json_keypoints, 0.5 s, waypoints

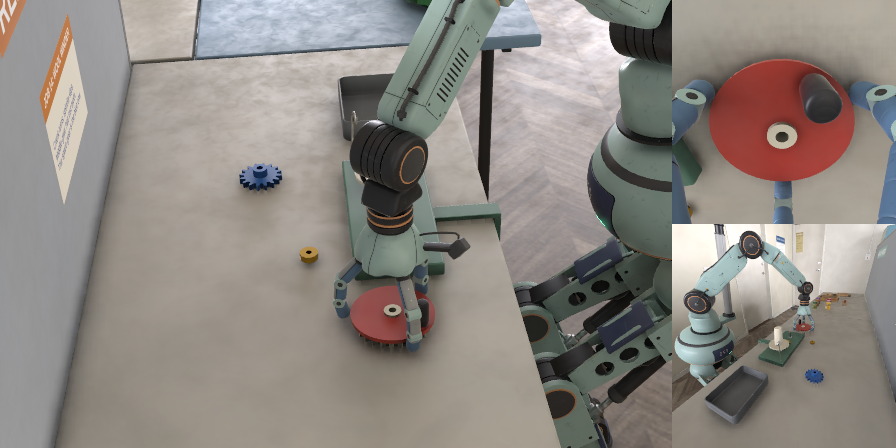R 413 365 23, 0 0 -100, 66 75 1, 118, tips 0 -69 148, 57 32 147, -57 32 147. Base. Camera 505 1533 1004, -2 -82 -58, -100 5 -5
{"arm": {"points": [412.3, 364.4, 143.2, 367.0, 313.3, 22.8, 458.7, 416.4, 23.6], "thumb": [0.0, -69.4, 147.7], "index": [57.4, 31.8, 147.1], "middle": [-57.5, 32.1, 147.0]}, "base": [0.0, 0.0, 0.000]}

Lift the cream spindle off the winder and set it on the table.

{"arm": {"points": [412.3, 364.2, 156.8, 361.4, 306.9, 36.3, 464.4, 422.7, 37.3], "thumb": [0.0, -75.8, 146.7], "index": [66.0, 37.6, 147.0], "middle": [-66.2, 37.8, 146.9]}}
